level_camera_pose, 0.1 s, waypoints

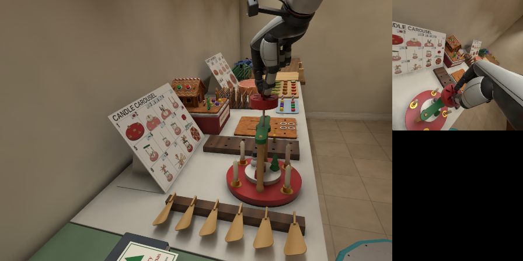R 169 173 623, -2 100 7, -17 -8 98, 0, tips 21 54 177, 22 85 178, 9 64 89, -14 61 80, -31 59 72. Base. Camera 485, -4 41 91, 100 10 0
R542543406498600507483492598000t500500500i500500500m500500500r500500500l500500500 B500500500

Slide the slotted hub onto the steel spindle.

R542544405498600507483493598000t502513496i501487496m500499500l501500500 B499500500
